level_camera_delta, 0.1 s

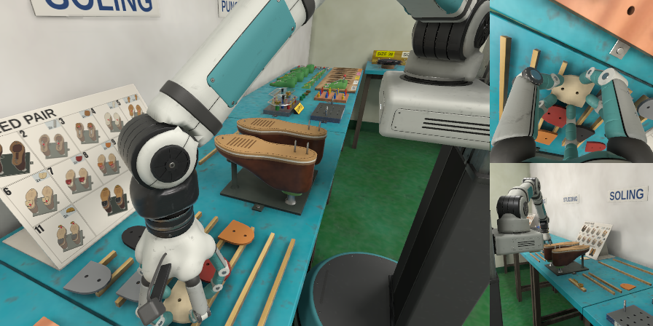R -97 377 262, 0 100 0, -58 0 81, 52, tips 0 -33 145, 33 -12 146, 20 28 146, -21 27 146, -33 -11 146. Base. Camera 1209, 0 48 88, 100 1 0

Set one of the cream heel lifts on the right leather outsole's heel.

R500495501500500500485t500500500i493503498m496496498r504496498l505502499 B500500500
